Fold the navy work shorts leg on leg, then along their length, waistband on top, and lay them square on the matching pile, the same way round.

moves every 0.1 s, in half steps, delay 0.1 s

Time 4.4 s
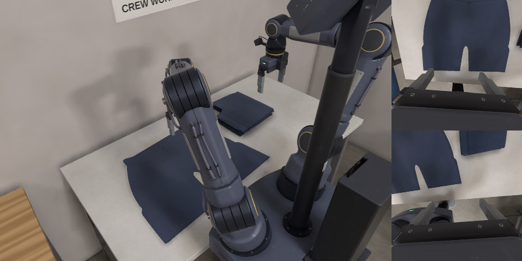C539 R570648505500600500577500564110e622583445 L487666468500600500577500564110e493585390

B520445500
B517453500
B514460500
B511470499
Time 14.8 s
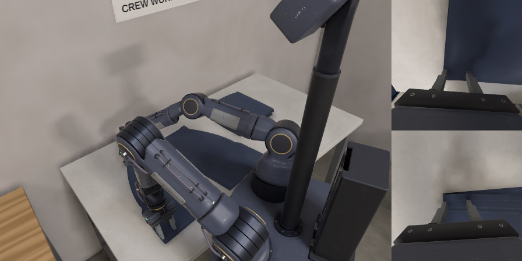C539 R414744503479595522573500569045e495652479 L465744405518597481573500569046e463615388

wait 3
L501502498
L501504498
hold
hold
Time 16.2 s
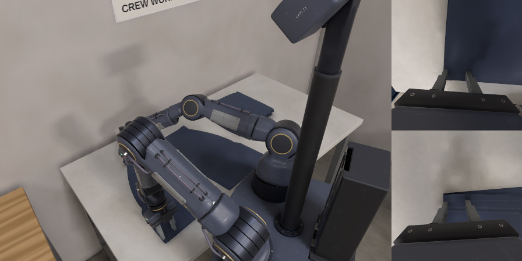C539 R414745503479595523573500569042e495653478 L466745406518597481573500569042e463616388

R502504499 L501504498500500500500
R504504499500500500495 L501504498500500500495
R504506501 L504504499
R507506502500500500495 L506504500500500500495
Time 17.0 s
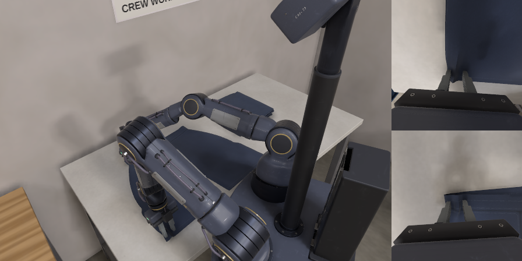C539 R414745504479595522573500569028e496652479 L466745406518597482573500569028e463615389

R510506506 L509504502
R508506506500500500495 L507504502500502500496
R508506506 L507504502
R507506504500500500495 L507504502500500500495
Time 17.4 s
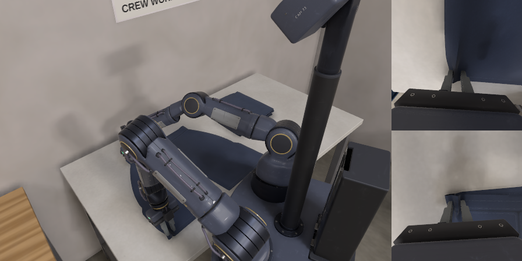C539 R415745505478595522573501569019e496651480 L467745407517597481573500568019e464615390

R509506504 L509504502
R509506504500500500495 L509504502499500498495
R509506504 L509504502
R507506504501500498497 L507506502500500500496
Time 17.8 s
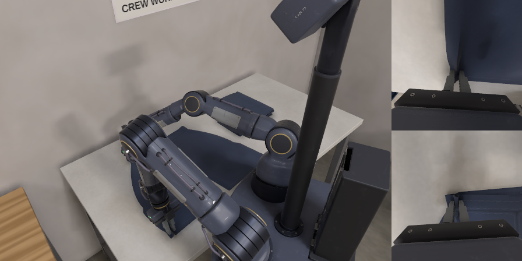C539 R416745505478595522573501569010e497650481 L468745408518597481573500569011e465615390

R510506506 L509504502
L509504502500500500495
R510506506 L509506504499500498495
hold
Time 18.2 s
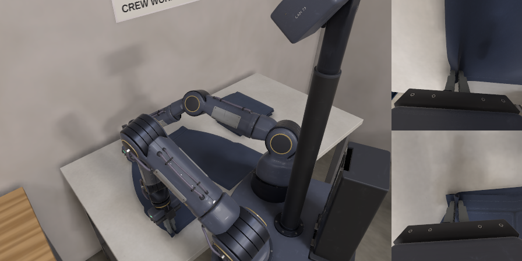C539 R417744506478595523573500569008e497650481 L469745409518597482573500569005e465615391

L506504500
hold
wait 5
R507502502 L504492499
R507496502 L506480500
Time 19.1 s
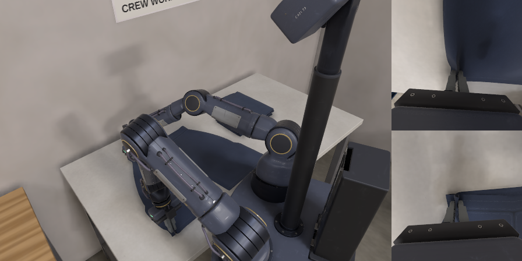C539 R417744506478595523573500569008e497650481 L469745409518597481573500569005e465615391

R507488504 L507470502498500501500
R507482502 L507462504
R507478502 L508458506
R507476502 L510454508
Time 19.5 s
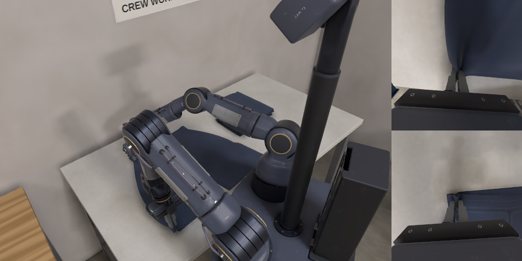C539 R418742507479595523573500569008e498648482 L470738410518597481573500569005e467611389

R507474504 L513450509
R507476502 L515448510
R507474504 L516446512
R507474504 L516446514
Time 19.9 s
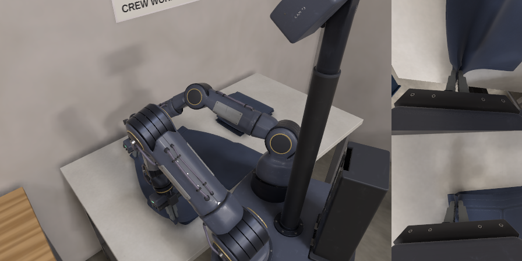C539 R419738508479595523573500569007e499644483 L472728412518597481573500569005e472605386

R510474506 L519446516
R510476506 L521446517
R510476506 L524446518
R508478506 L524450518
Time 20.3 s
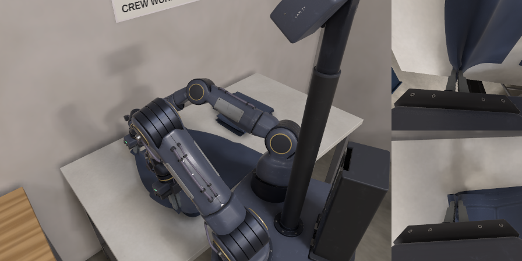C539 R421733509479595523573500569007e501640484 L476717416518597481573500569005e477599382

R508480506 L524454518
R508482506 L524456518
R507484504 L523462515
R507488504 L518468512
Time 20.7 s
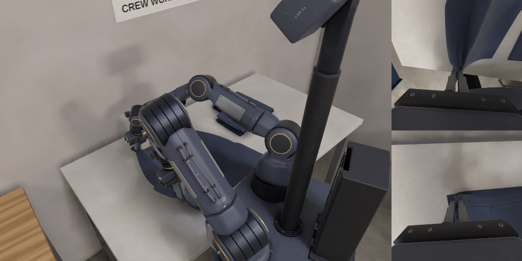C539 R422729511479595523573500569007e503637485 L481708420518597481573500569005e482594379

R504492501 L510482508
hold
hold
R502498499
hold
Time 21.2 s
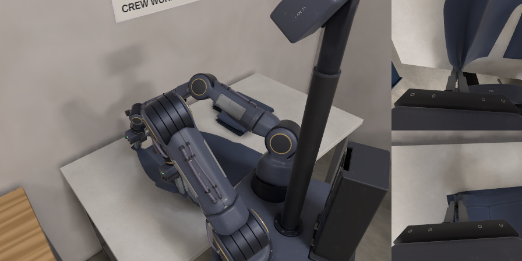C539 R423728511479595523573500569007e504635485 L482705422518596481573500569005e484593378

hold
hold
L503500495
hold
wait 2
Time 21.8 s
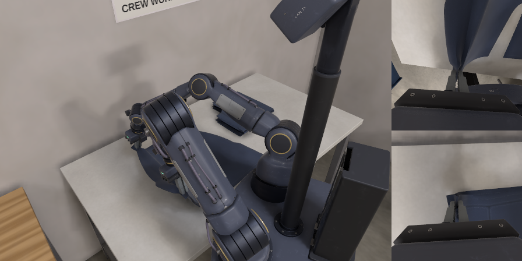C539 R423728511479595523573500569007e504635485 L482705421518596481573500569005e484593378

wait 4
B499496502
B496489505
B492479509
B489470513
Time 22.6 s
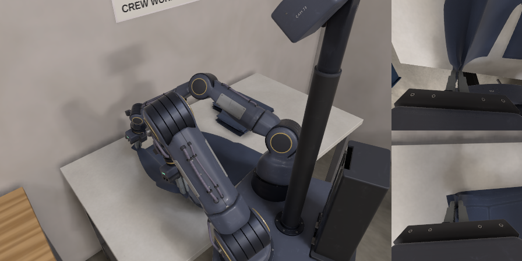C539 R424728511479595523572499569007e505635486 L484705422518596481572500569005e485593379

B487462517
L502498501 B484454521
B482449523
B480441526
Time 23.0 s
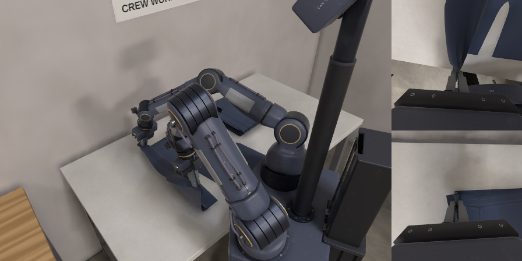C539 R430728516478595522569499573007e512635494 L495705430519596482569500573005e497593386

B478437528
B477434529
B476431530
B477430530
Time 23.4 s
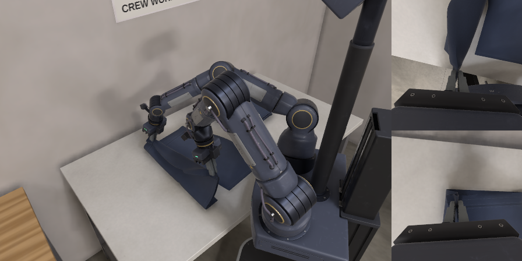C539 R441728525476595520562500578008e523635508 L512705444520596483563500578005e517593400

B476429532
B477431530
R499498498500500500500 B477433530
B479437528
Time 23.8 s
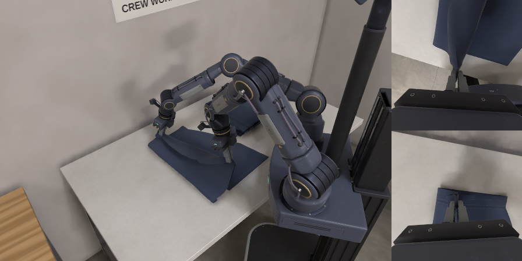C539 R450728535475595517556500583008e534635525 L528705461522596485556500583005e537593417

B481444525
B482448522
B484456519
B487463516
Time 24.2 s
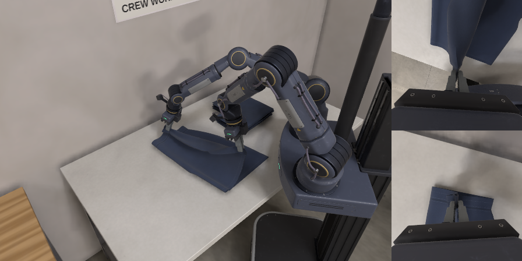C539 R457728544474595515550500587008e542636541 L541705475523596487550500587005e553593433

B490472513
B493481509
B496491504
hold
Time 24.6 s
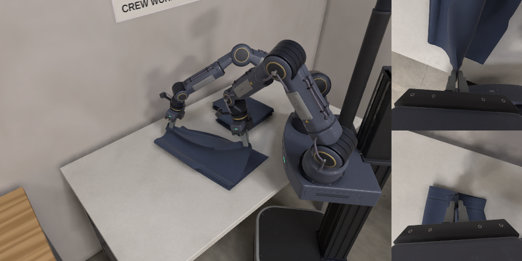C539 R461728548473595514547500588008e545636549 L546705482523596487547500588005e561593441

hold
hold
hold
hold
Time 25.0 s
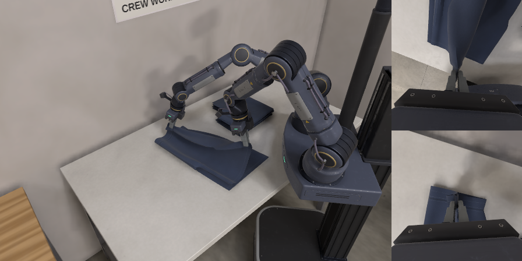C539 R461728548473595515547500588008e546636549 L546705482523596488547500588005e561593442

hold
hold
R504500501497502503500 L507506504498502501500
R507502502493506506500 L513516511496506501500
R510504506489508507500 L519524518492508502500
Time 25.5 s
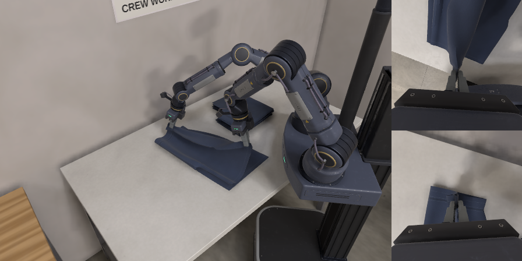C539 R461728548472595513548502588008e546635550 L547706483523596486548501588005e561593442

R510506506488510508500 L522526519492508502500
R512508507486510510500 L524530520490510503500
R512508507485512512500 L524534520490512501500
R512508507483512513500 L524536520490512501500
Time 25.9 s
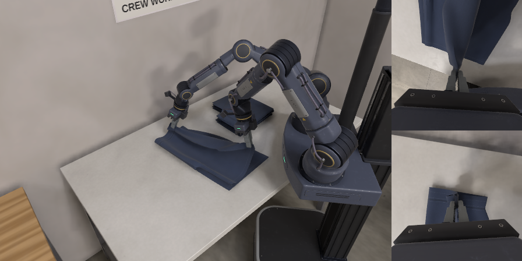C539 R463730549467594507553512584008e548633554 L551712487520596479554507584005e560596451

R510510508482512511500 L522538519490512503500
R510510506482512511500 L521540517490512503500
R509512504483514513500 L521542515490512503500
R510512506485512512500 L519542516490512503500
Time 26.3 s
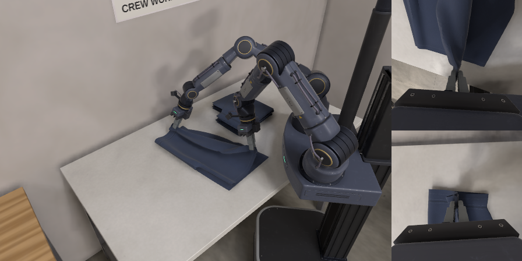C539 R465732551460592499559527576007e551632560 L555720491517594470561514578005e560601462

R510512506489510511500 L518542514490510503500
R510514506491510511500 L516542512492510502500
R509514504491510511500 L515542508494508502500
R509514504490510509500 L514540506495508504500
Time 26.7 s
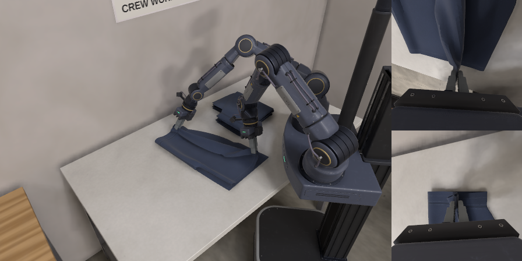C539 R466735552452588494562538569007e553632564 L558729494513592463566519573005e561608473

R507512504490508509500 L512538507495508504500
R507514502492508508500 L510536508494508502500
R505512503494506508500 L507532504494506502500
R504512501493506506500 L507528502494506502500
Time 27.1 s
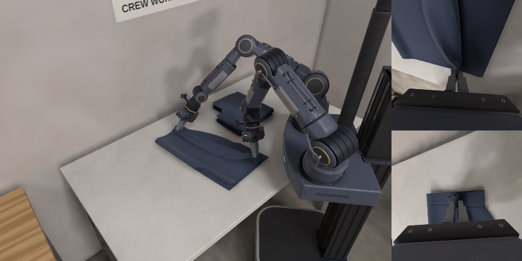C539 R468738554447584492563546562007e554633567 L560737496510591459569523568005e562615481

R504508501493506506500 L506522500
R504504499 L504514499498502501500
hold
hold
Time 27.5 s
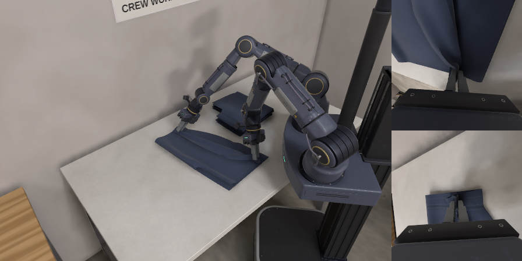C539 R468740554444582490564550559007e554635568 L561741496508590456571526566005e563619485

hold
R501498498500500500504 L502498499500500500510
R501498498500500500507 L502498499500502500508
hold
R501498498502500499515 L503500497500500500515
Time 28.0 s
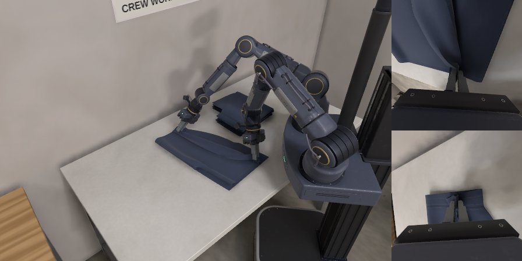C539 R468740554444582490564550558007e554635568 L561741497508590456571526565005e563619486

R502496499 L504500499
R504496499500500500524 L504498501501500502517
R507496502 L507496504
R510494506500500500523 L510496506500500500513
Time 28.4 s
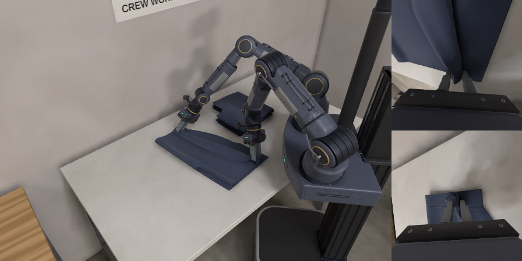C539 R468740554444582490564550559024e554634568 L561741497507590456571526566030e563619486

R515492510 L513496509
R518492512500498500508 L515496510500500500508
R518490512 L518494512
R516490512500500500507 L518494512500500500507
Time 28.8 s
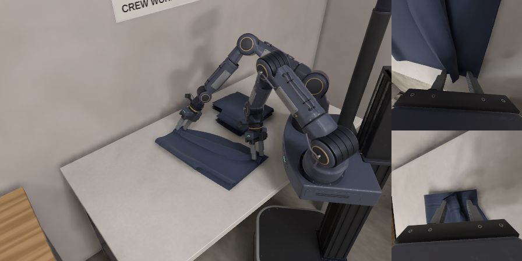C539 R471739557444582490563550559048e556633570 L564740499508590456571526565048e565619487

R518490512 L516494512
R518490514500500500508 L518494512500500500508
R520488513 L520492513
R521488515500500500507 L521492517500500500507
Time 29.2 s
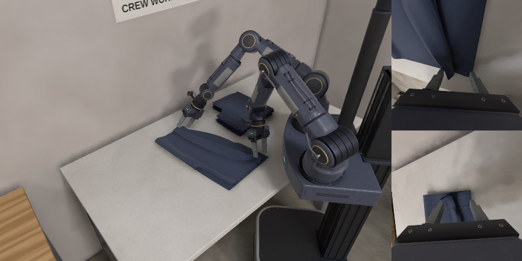C539 R474737560444583490563550559063e559631573 L567739502508589456571526565063e567619488

R521488517 L521492517
R522488519500500500507 L521490517500500500507
R524488520 L526490518
R523488516 L524490518
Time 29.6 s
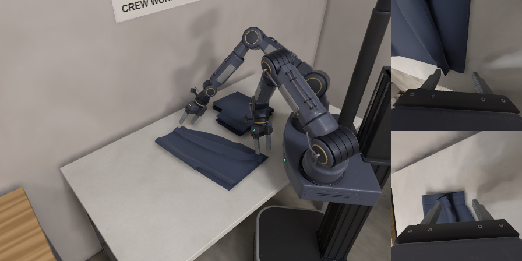C539 R479735564444583490564550559077e563629577 L571737506508589456571526565077e569619490

R515490510 L518494512
hold
R501498498
hold
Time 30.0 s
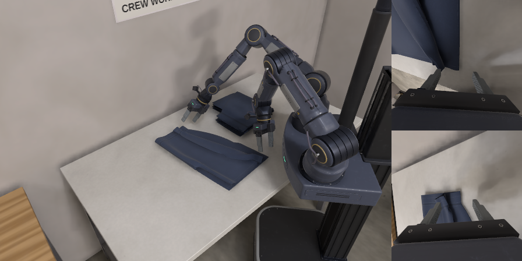C539 R481734566444583490563550559077e566627579 L574737508508589456571526565077e571619491

hold
L501498498
hold
L499496498
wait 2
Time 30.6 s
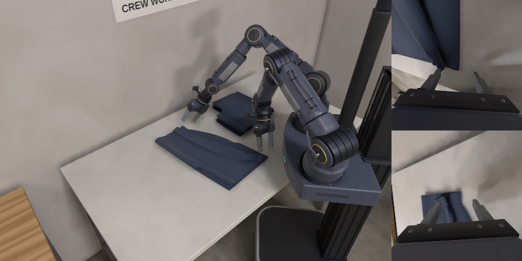C539 R481734566444583490564550559077e566627579 L574736508508589456571526565077e571618491

L501500498
hold
R501494498502500499503 L501496498502500499503
R501486496 L501488498
R500480494501500498504 L499480498504500501504
R503478495501500496500 L498476499504502501500
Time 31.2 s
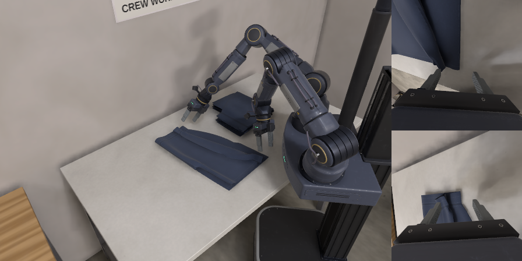C539 R481733566445583490564549559077e566626578 L574735508508590457571525566077e571618490

R500476494501500496503 L498474499504502501503
R500474492501498496500 L498472499504500501500
R499472490503498495503 L495472497506500500503
R500472492 L495472497506502500500
